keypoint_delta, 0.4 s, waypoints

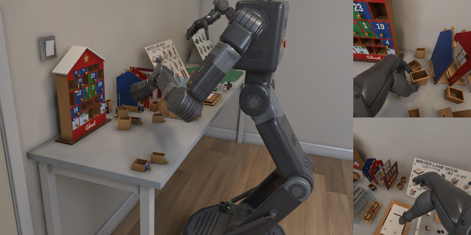R 124 250 1928, -17 86 -47, -94 0 35, 96, tips 15 -12 123, 21 106 124, 4 106 125, -13 107 122, -28 104 102. L -154 480 1506, -1 79 61, 100 0 3, 12, tips 15 -27 124, 15 -65 125, 6 -44 67, -10 -40 59, -21 -40 54. Base. Camera 587, 1 35 94, 100 -3 0

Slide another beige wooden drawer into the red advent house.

R499500500 L477494396405494491435494471t501486497i503514496m500500496r500499498l500499497 B500500500
